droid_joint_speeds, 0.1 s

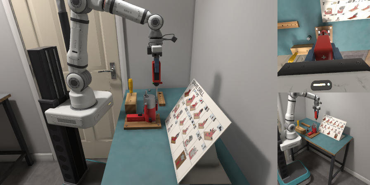R joints -6 8 105 0 68 -9, 504 50 327, 0 0 -100, 26 -97 0, 42. Torso joints 535. Camera 667 -790 564, -28 88 -39, 96 28 -5

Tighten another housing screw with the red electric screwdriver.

[0.00, -0.01, 0.04, 0.00, -0.03, 0.00, 0.74, 0.000]
